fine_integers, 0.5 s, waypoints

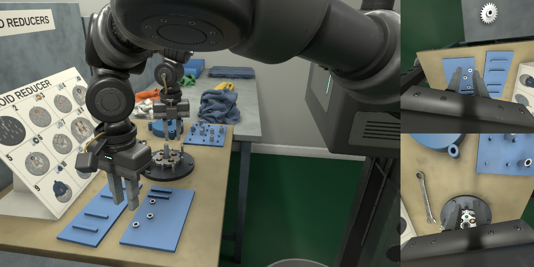R 542 -55 914, 0 0 -100, -95 -31 0, 27. L 520 331 967, 0 0 -100, 96 -29 0, 26. Base. Camera 300 713 1306, 17 -89 -43, -98 -19 0
54211,-5539,91425,-25379,18478,-4,2657,52003,33104,96689,-25171,-18772,-43,2619,0,0,0

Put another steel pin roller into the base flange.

46224,-14709,91588,-25322,18533,3,2657,52011,32995,96777,-25163,-18767,-58,2619,2,0,4
